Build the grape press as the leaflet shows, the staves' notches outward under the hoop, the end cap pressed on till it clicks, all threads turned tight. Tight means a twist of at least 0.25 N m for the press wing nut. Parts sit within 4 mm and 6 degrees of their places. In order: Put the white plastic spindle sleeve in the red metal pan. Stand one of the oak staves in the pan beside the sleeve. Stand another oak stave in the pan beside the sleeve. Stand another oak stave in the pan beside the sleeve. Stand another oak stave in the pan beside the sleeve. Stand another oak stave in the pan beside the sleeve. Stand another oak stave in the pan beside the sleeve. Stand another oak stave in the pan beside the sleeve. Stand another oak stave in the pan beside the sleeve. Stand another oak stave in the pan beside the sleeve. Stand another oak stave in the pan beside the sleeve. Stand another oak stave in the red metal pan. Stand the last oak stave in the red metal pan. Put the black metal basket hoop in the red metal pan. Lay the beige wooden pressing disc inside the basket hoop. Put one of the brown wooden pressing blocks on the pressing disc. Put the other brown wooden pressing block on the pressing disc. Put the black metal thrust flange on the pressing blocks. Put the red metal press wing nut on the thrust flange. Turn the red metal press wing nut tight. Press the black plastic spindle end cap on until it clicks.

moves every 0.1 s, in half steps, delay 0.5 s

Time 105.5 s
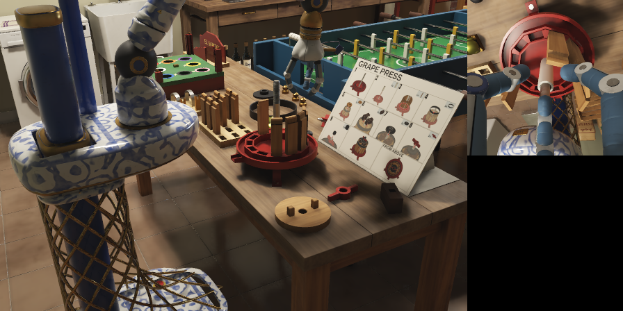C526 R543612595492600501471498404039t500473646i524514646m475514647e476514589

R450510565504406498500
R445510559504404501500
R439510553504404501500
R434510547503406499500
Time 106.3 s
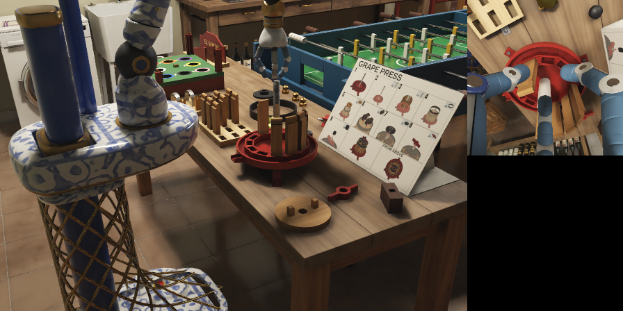C526 R522612627500600498591500459039t500473646i524514646m475514647e462507593

R413514518501406503500
R412522515499406502500e481492492
R413534513499406502500
R423556513500416500500
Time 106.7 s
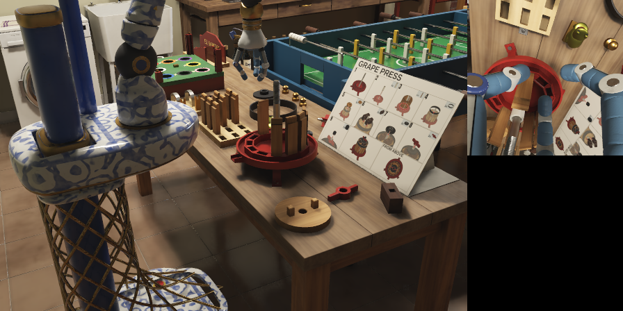C526 R506614635501600499595500530039t500473646i524514646m475514647e456504592

R434578511502428501500
R458580508501454503500
R483572503499480502500
R494558501
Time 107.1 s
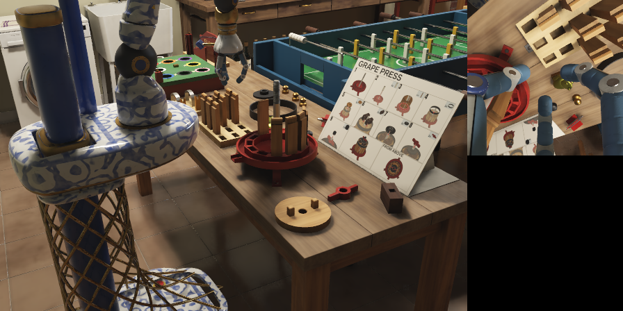C526 R487619639501600500552500586039t500473646i524514646m475514647e450502590

R500546500
R501528498
hold
hold
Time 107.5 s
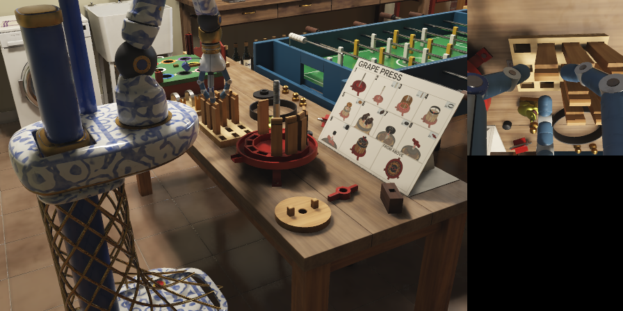C526 R475635641500600500509500600039t500473646i524514646m475514647e456504595

hold
R500500500
Rt500503502i497498501m503498501
hold
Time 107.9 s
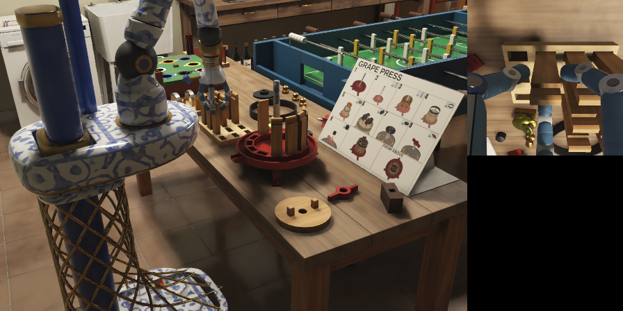C526 R475643641500600499508501600039t500473646i524514646m475514647e462509602

Rt500504501
Rt500507499i496498500m503498501
Rt500507499i496497500m503498501
Ri496497499m504498500
Ri496497499m505498499
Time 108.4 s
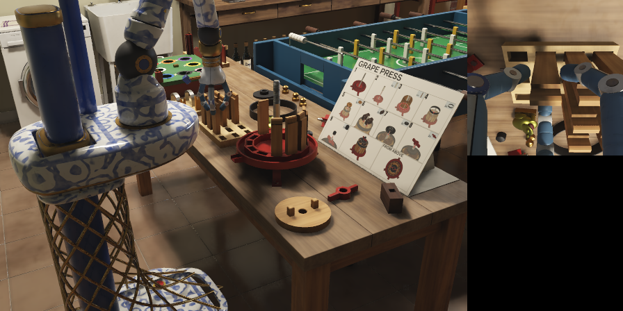C526 R475643641500600499508501600037t500474647i523514647m476514647e462509603

Rm505497499
Rm505497499
Ri497499500m505497499
Rt500501499i495499499m505497498
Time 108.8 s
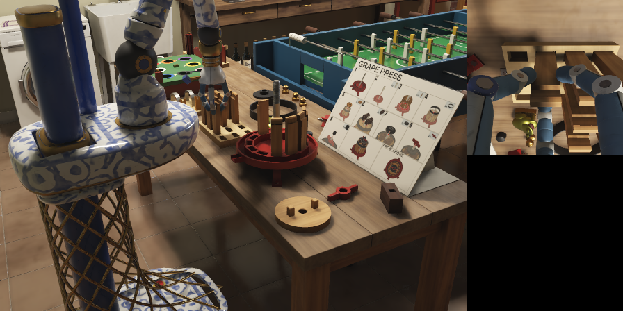C526 R475643641500600499508501600026t500481647i519511647m480511649e462509603

Rt500502498i494500499
Rt500503498i494501499
R500492500i494501499
R500474500i495501498
R501450498
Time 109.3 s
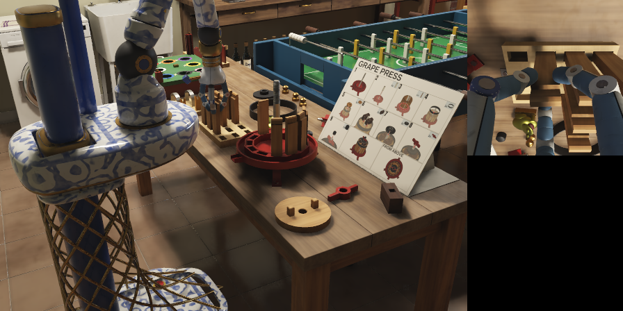C526 R475643641500600499508501600021t500482647i517508647m483510648e462509603

R501428496500498500500
R506414485500496500500
R515408467500492500500
R529418444501486498500
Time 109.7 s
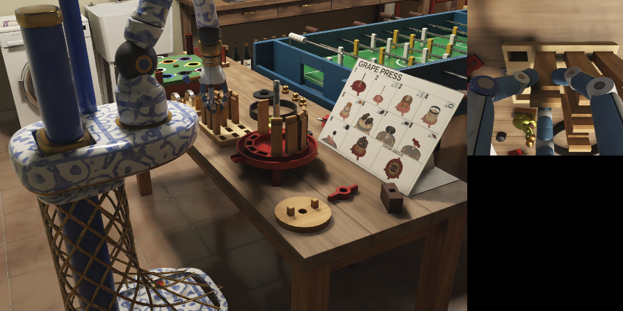C526 R475643641500600499508501600020t500483646i514509647m482510649e462509602

R540444421501482498500
R547472404501478498500
R550492399501476496500
R553500395501476496500
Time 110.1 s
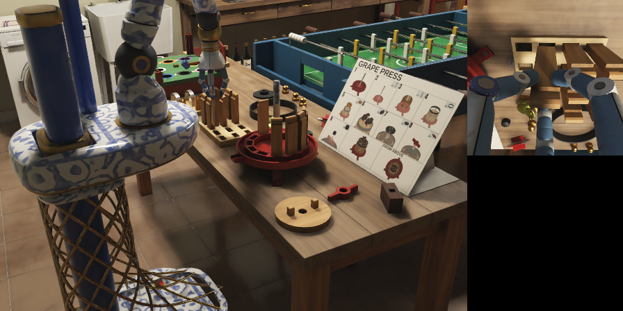C526 R475628639500600500507500600019t500483646i513509646m482510649e452502592

R554502394501476496500
R553504391501476496500
R552504393501476496500
R554504394501476496500
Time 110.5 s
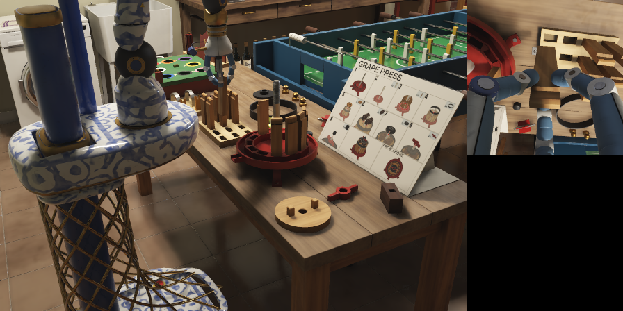C526 R483615623502600501494499600019t500483646i513509646m482510649e436498583

R554508394501476496500
R548512402498478496500
R536520423498484496500
R525528449499490497500
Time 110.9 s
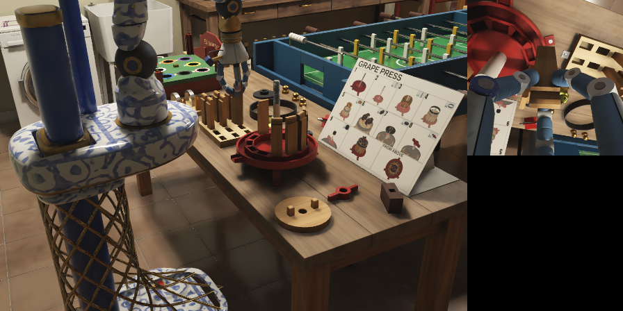C526 R495616601504600504476497597019t500483646i513509646m482510649e435498579

R513534475498494499500
R503530492
R500514500
R500504500
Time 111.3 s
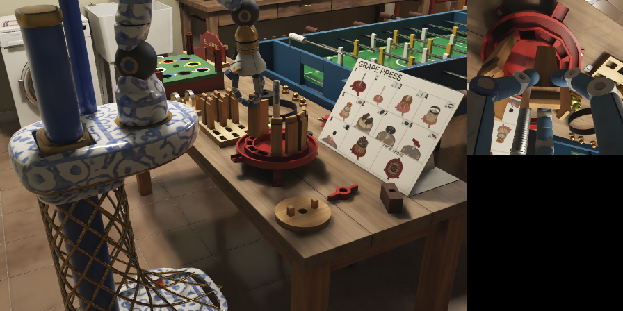C526 R506617578505600506459496591019t500483646i513509646m482510649e443499575

hold
hold
R503506502500498500500
R506514502499494502500
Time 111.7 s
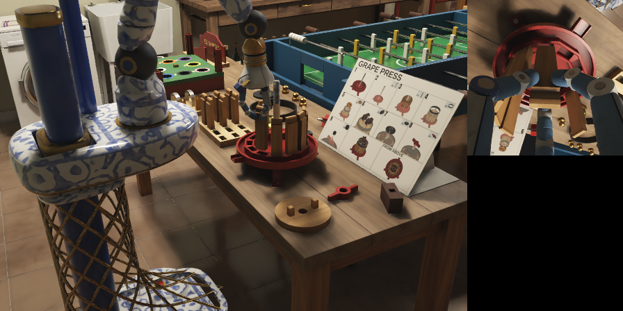C526 R510624572506600507454497589019t500483646i513509646m482510649e451501572

R504516501
R502518501
R500522500
R500526500
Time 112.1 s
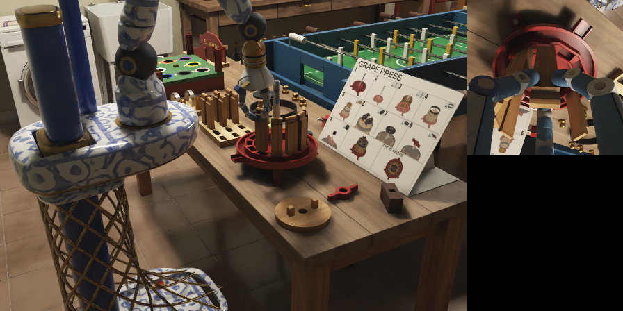C526 R510624572506600506454497589019t500483646i513509646m482510649e451501572

R500516500
hold
hold
Rt500499501i501500500m503499499
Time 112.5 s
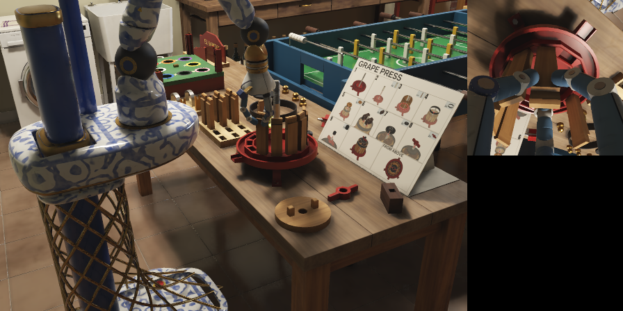C526 R511628572505600506452497588019t500483646i513509646m482510649e455502571

Rt500501500i499500500m501500500
Rt500499500i501501500m499500500
Rt500498500i501501500m499501500
Rt500497500i502502500m498501500
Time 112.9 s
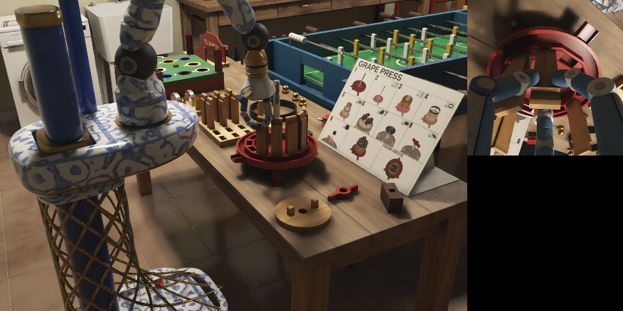C526 R510631572505600506452497588019t500484645i513509646m481510649e458503571

Rt500497500i503502500m498501500
Rt500491500i508505500m493504498
Ri508504500m495503498
R500496500i507503500m497502498
R500478500
R499458502t500499501m501500500
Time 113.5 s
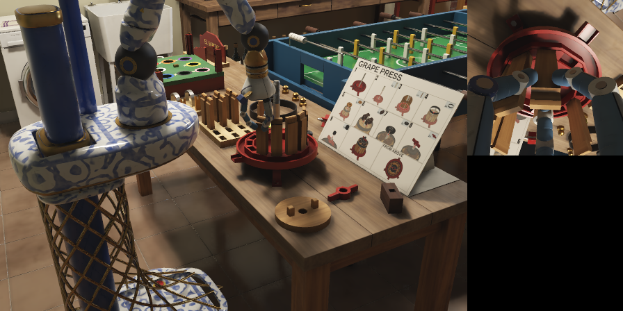C526 R510631572505600506452497588023t500482646i514510646m480511649e458503571

R495440511500502500500
R486428527499506502500
R470440557498510503500
R457464587498516503500
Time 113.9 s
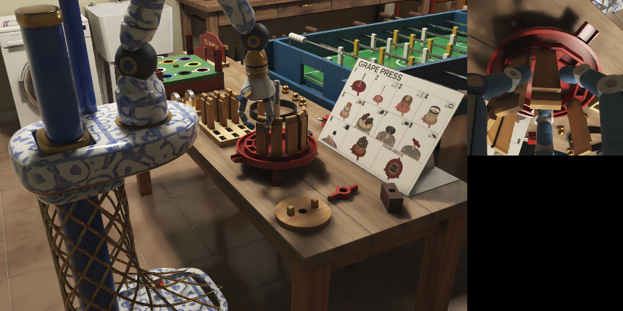C526 R510631572505600506452497588038t500473646i522514646m475514647e458503571

R448488603497520505500
R447504609497522505500
R451514614498522506500
R459516615498522506500
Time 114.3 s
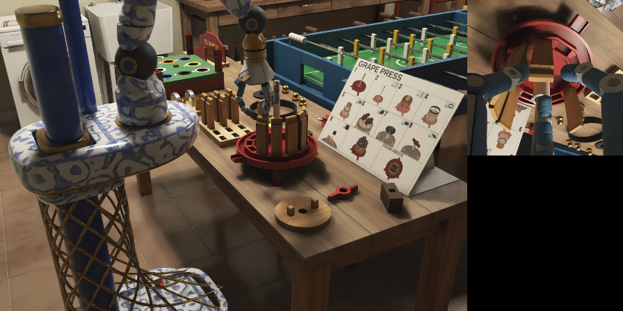C526 R509619575505600505454498589040t500472647i524514646m475514647e447500574

R467516618499522504500
R476516619501522503500
R485516623502522504500
R494518625503520502500
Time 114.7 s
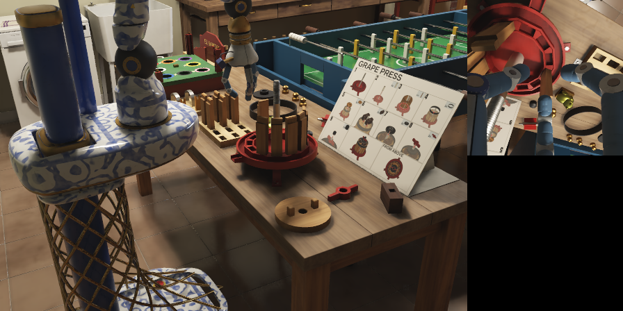C526 R499615596504600501467500594039t500472647i524514646m476514647e437498579

R501522625502520501500e572530550
R506526621502522501500
R508542612503520499500
R506560597503516499500
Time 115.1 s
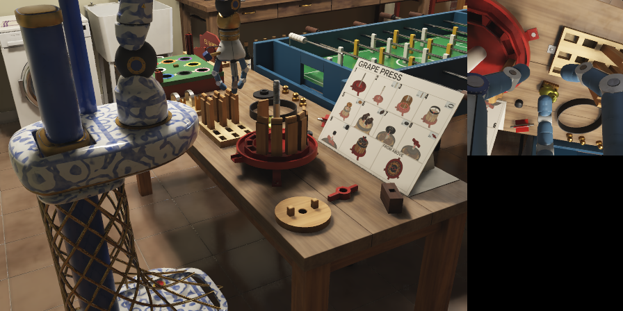C526 R491618621501600499483501599039t500472647i524514646m476514647e444499584

R503570566503512499500
R503570531
R500560510
R501550503
